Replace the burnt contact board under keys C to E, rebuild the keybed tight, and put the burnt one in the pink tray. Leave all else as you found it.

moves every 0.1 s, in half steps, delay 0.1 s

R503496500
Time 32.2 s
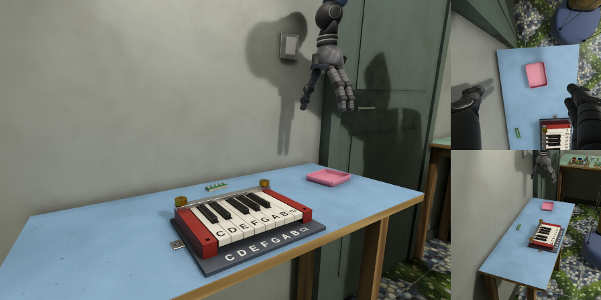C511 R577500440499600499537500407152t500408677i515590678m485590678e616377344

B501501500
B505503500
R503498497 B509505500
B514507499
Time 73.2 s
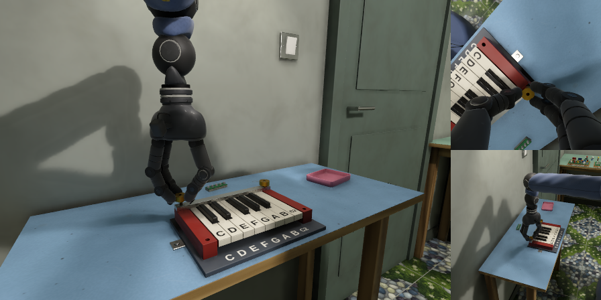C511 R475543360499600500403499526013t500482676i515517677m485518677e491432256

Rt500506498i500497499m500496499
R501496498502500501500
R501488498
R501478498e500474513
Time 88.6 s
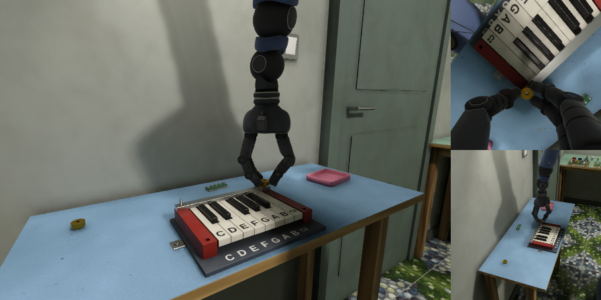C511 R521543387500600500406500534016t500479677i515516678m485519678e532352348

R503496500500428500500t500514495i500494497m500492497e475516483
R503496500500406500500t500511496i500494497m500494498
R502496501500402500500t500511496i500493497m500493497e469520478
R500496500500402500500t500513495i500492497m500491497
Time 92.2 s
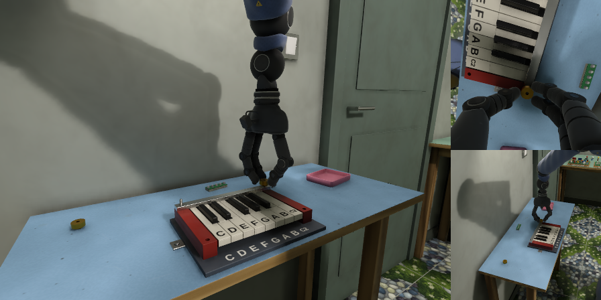C511 R522543387500600500435499576023t500477676i515521678m485523677e495392302

R501494498500568500500t500498500e509482518
R501494498502588501500
R503496500502594501500e512476523
R501496498502592501500
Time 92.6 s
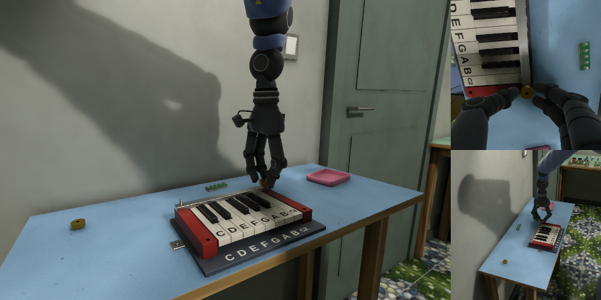C511 R521543386500600501481499598026t500475676i515523678m485523677e498386305

R501494498500592500500t500499500m500501500
R501494498500594500500i500501500e514476524
R500496500502594501500
R502496501502596501500e514478527
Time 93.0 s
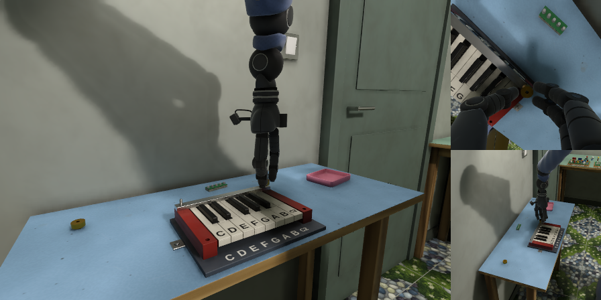C511 R521543387500600500558500582027t500474676i515524678m485524677e501380309

R503496500502596501500
R501496498502596501500e517476527
R501496498502596501500
R503496500502598501500
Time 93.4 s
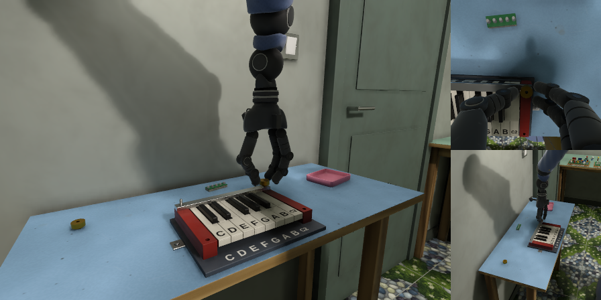C511 R521542387500600500595500530028t500474676i515524678m485524678e505374315

R504496501500598500500e518482532
R503496500500598500500
R502496501502596501500e519480534
R503496500502596501500
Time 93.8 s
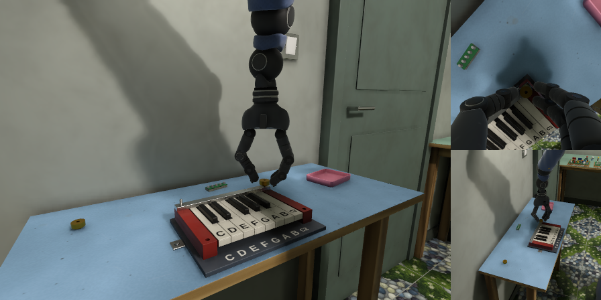C511 R521542387500600500590500456028t500474676i515524678m485524678e510368321

R504496498502598501500
R503498500502598501500e521484535
R503498500500598500500
R503496500500598500500
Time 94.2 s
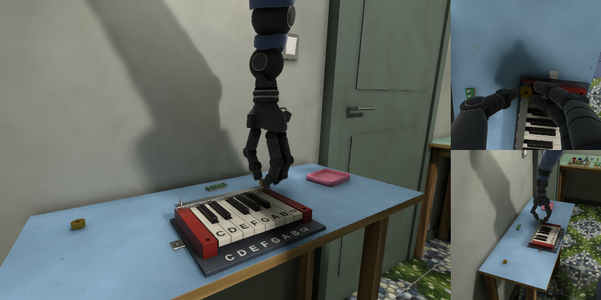C511 R521542387499600501536501407028t500474676i515524678m485524678e515363327

R504496498500598500500e522486533
R504496498502596501500
R504496498502596501500e522488536
R504496498500596500500
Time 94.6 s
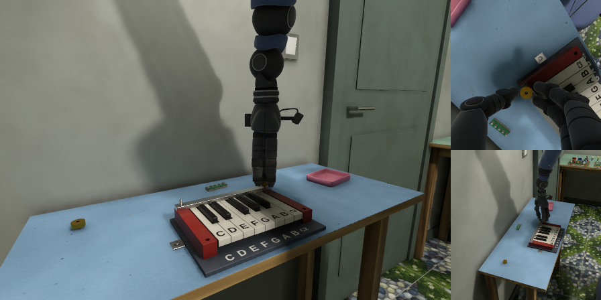C511 R521542387499600501463500407028t500474676i515524678m485524677e521358333

R504498498500596500500e524490540
R503500497502598501500
R503500497502598501500e524494537
R503498497500598500500t500502500i500499500m500499500
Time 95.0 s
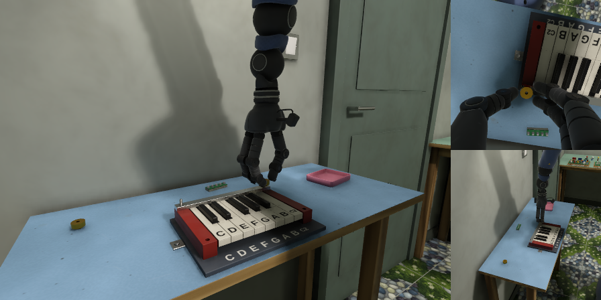C511 R521542387499600501410500457028t500474676i515524678m485524677e527355341

R503498497500598500500t500504500i500496500m500496500e522496539
R501500498502596501500
R504500498502570501500t500504500i500496500
R501498498500532500500t500504500i500496500m500496500
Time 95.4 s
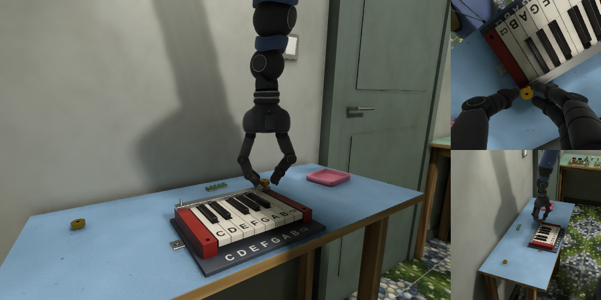C511 R521543387499600500404499528021t500478676i515521678m485521678e531353347

R501496498t500504500i500496500
Rt500499500i500496500m500496500
Ri500496500m500496500
R503498500500474500500t500501500i500501500m500501500e493510502
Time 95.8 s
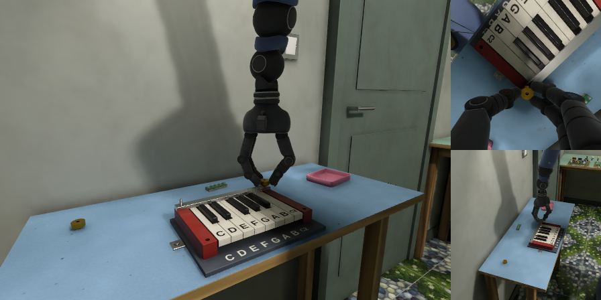C511 R521543387500600500406500535017t500478677i515517678m485518678e532353347

R503498500500434500500t500508498i500497499m500497499
R503496500500408500500t500514495i500492497m500493497
R501496498500402500500t500516494i500488496m500489496e469520478
R501496498500402500500i500489496
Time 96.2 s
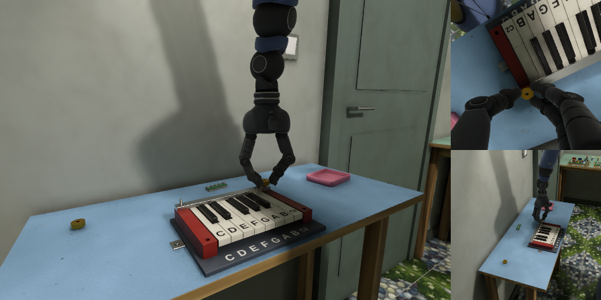C511 R522543387500600501401500483013t500481676i515516678m485517677e527355341

R500494500498402499500t500515494m500489496
R500494500498402499500e472524477
R501496498500402500500
R501496498499404502500
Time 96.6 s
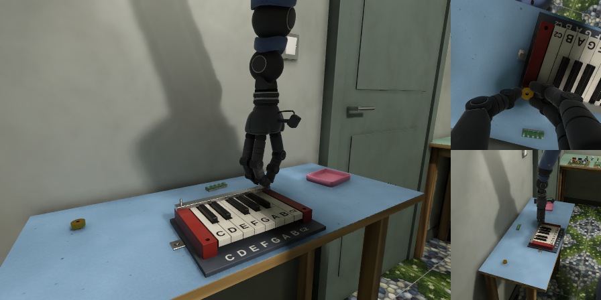C511 R521543387500600501447501415012t500481676i515515677m485516677e521359334

R500494497498402499500e474524479
R500496497498402499500
R501496496500402500500
R501494496500402500500e474528479
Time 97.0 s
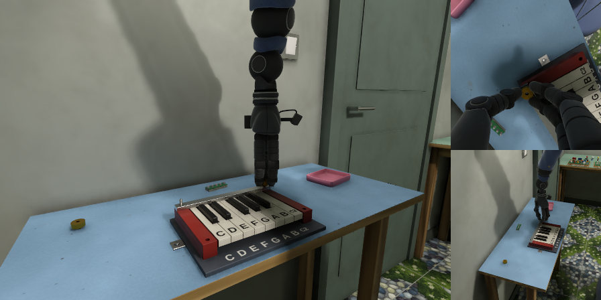C511 R521543388500600501519501402012t500481676i515515677m485516677e515363327

R501494496498402499500
R503496497497402500500
R501496496497404500500e478528482
R502494494500404500500
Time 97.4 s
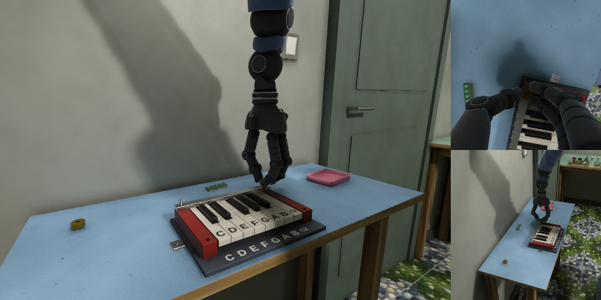C511 R521543387500600500581500441012t500481676i515515677m485516677e510368321

R504494495500402500500e477530481
R504496495498402499500
R504496495498404499500e479532485
R504494495498404499500
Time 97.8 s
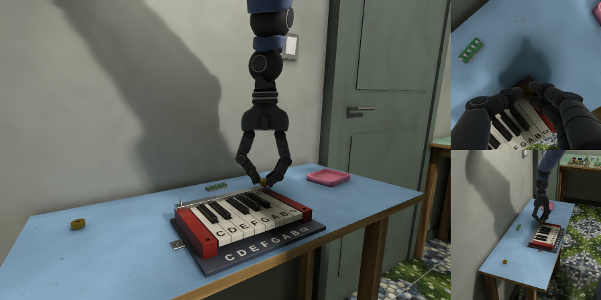C511 R521543387500600501600500503012t500481676i515515677m485516677e505374315

R505496497498404499500e480532484
R505496497500402500500
R505494497500402500500e481532485
R505496497498404499500
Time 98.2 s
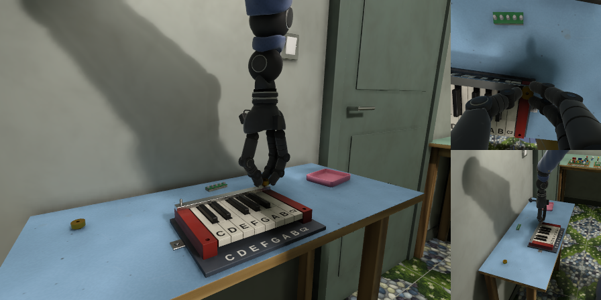C511 R521543387499600501571500570012t500482676i515516678m485516677e501380310

R507496498498404499500e483534489
R506496499500406500500
R506496499500406500500e485532490
R506496499498406499500t500512495i500491496m500492497
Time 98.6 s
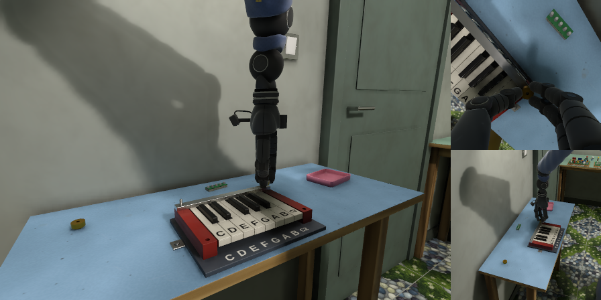C511 R521543386499600501506499600012t500482676i515516678m485517677e498386305

R504496501498408499500t500505498i500496499m500496499e485532490
R504496501500408500500t500499500i500501500m500501500
R503496500500428500500t500498500i500502500m500502500
R503496500500466500500t500497500i500503500m500503500e494512501
